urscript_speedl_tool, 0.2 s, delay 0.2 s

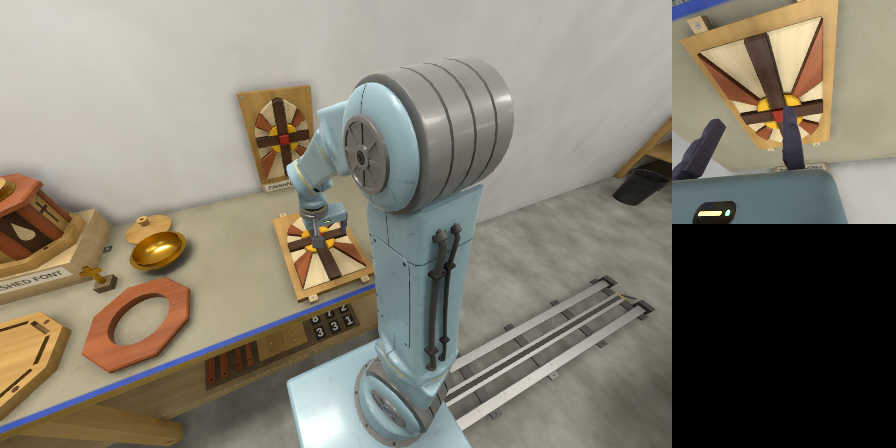R -52 465 417, 0 100 1, -93 0 -37, 72. Base. Head -22 45. Camera 1457, 0 71 71, 100 0 0

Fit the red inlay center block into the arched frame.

halt
